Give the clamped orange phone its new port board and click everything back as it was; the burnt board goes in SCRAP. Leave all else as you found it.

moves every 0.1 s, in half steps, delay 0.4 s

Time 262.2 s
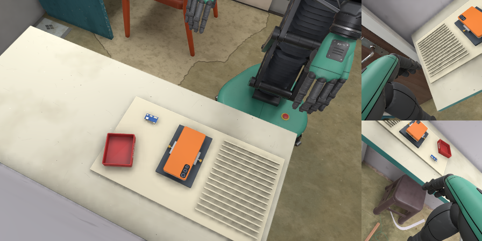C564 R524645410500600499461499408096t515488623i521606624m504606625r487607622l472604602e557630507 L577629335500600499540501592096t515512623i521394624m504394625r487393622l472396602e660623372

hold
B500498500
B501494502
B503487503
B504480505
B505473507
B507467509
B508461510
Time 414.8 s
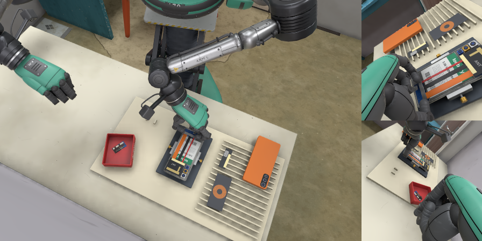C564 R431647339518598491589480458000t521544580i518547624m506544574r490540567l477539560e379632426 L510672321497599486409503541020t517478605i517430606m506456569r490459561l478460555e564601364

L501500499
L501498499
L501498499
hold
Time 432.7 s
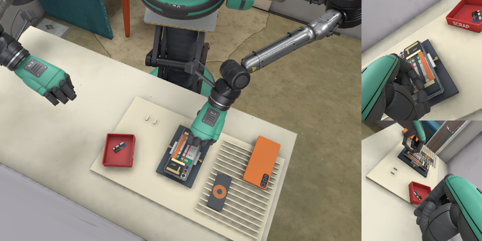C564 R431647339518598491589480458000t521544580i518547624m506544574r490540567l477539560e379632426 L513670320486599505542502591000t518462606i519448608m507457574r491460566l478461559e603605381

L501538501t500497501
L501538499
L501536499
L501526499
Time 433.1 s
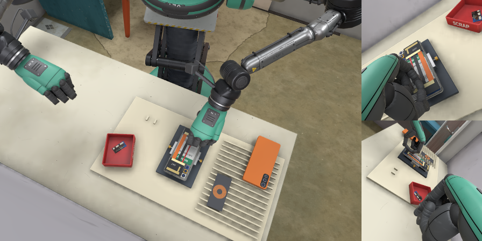C564 R431647339518598491589480458000t521544580i518547624m506544574r490540567l477539560e379632426 L513671320485599505542502591000t518460605i519448607m507457574r491460566l478461559e603606380

L501514499t500499499i500502499
L500502500t501491495i502509495m500500497r499500498l501500498
L500492500t503483489i504516489r500500497
L500480500t503482488i504516488m500500497r500500497l501500497
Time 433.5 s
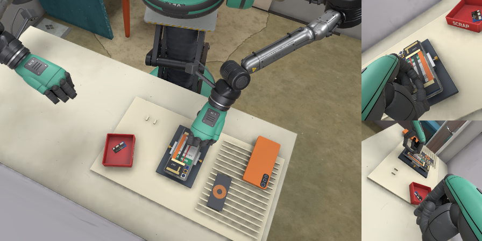C564 R431647339518598491589480458000t521544580i518547624m506544574r490540567l477539560e379632426 L513671320485599505542502591000t518460605i519448607m507457574r491460566l478461559e603606380

L501472501t503481487i504517488m500500497r500500497e500486506
L501480501m500500497r500500497l500500498
Lm500500497r500500497l500500498
Lt503480486i504517487m500500497r500500497l500500498
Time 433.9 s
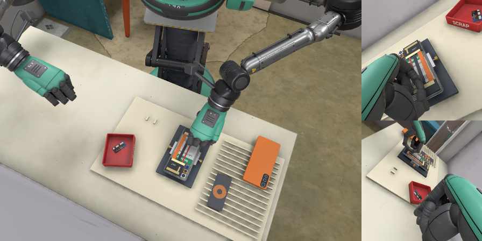C564 R431647339518598491589480458000t521544580i518547624m506544574r490540567l477539560e379632426 L513669320486599506542500591000t518459605i519449606m507456571r490460563l479460556e603606380

Li504518486m500500497r500500497l500499498
Lt503480487i504517487l500500498
L504494493500496500500t502490493i502507493m500500501r500500501l500500501
L507490482500488500500t499509500i499488500m499499504r500500504l500500503
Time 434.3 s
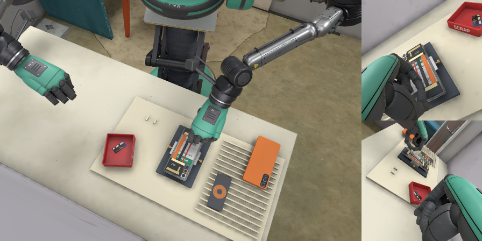C564 R431647339518598491589480458000t521544580i518547624m506544574r490540567l477539560e379632426 L513667320486599506542500591000t518459606i519450607m507456567r491460559l479460554e603604381

L512490472500470500500t498520500i497475501m499500504r499498506l500501504
L516496465499452499500t498523503r499499505l500500502
L522498451497434500500i498485501m500500505l500500502e466478483
L528500437499422501500t500507500m500500505r500500502
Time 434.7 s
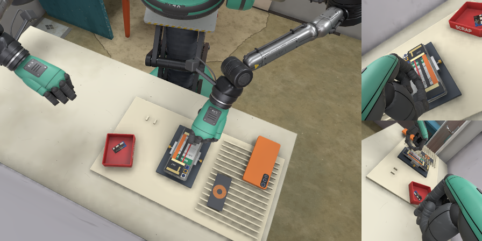C564 R431647339518598491589480458000t521544580i518547624m506544574r490540567l477539560e379632426 L514666318485599506539500592000t517459605i519448606m507456567r491460560l479460554e603604381

L531498428499414501500l500500502
L531500425500412500500e430486462
L529500427499412499500r500501501e416488459
L528500428499414499500t500499500i500501500l501500501e410498459
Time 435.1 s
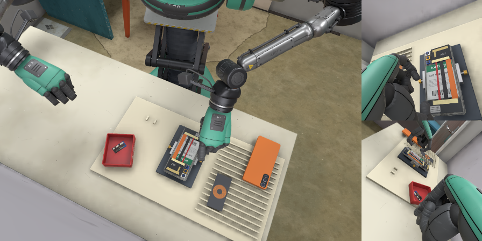C564 R431647339518598491589480458000t521544580i518547624m506544574r490540567l477539560e379632426 L518666308484599499497501600027t516482607i516424608m506456573r490459565l478460557e597601378

L526500432499418499500e411508463
L523504438499424499500e411520466
L519510451499438499500e424524474
L515520463500456500500
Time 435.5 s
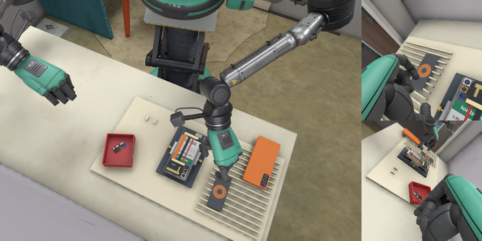C564 R431647339518598491589480458000t521544580i518547624m506544574r490540567l477539560e379632426 L525665293487599489439501579028t516483607i516423608m506456574r490460566l478460559e582599369

L509530480499478501500
L504538493
L501526499
hold
